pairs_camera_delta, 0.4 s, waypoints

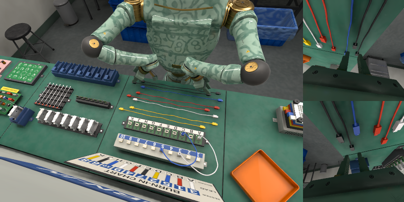R -105 -142 991, -49 31 82, -26 84 -48, 26. L 325 -65 897, 63 53 57, 27 -84 48, 26. Base. Camera 818, -9 -51 -86

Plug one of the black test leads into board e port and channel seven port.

R: position x=+0 y=+1 z=+8 | L: position x=+2 y=+4 z=+10 rotation rx=+0.1 ry=+0.0 rz=+0.0
